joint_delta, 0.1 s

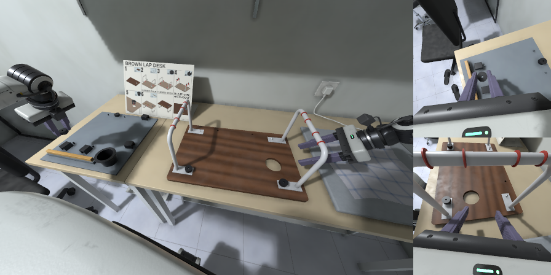R joints 84 36 -99 49 -42 71 -87, 608 -194 71, 3 67 -74, 100 -5 0, 80. L joints 110 99 -107 91 -123 89 82, 316 741 128, 0 50 -87, 100 1 0, 29. Torso joints 270. Base. Head 22 45. Camera 146 31 502, 66 27 -70, 38 -93 0

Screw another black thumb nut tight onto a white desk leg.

R499499500498501501498500 L500501500502499501501494 B500500494 E500500
